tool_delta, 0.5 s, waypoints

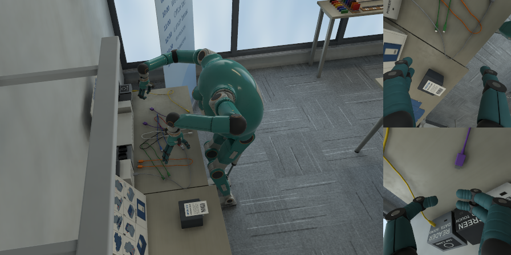R -392 1479 1904, -6 100 6, -45 3 -89, 31, tips 0 -25 130, 12 23 131, -12 23 131. L -141 1317 1200, -1 100 -1, 79 1 61, 126, tips 0 75 145, 12 -74 147, -12 -74 147. Base. Camera 2312, -3 69 73, 100 5 0

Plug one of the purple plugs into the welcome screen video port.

R562532528503503534501t500500500i500501500m500501500 L500500500 B500500500
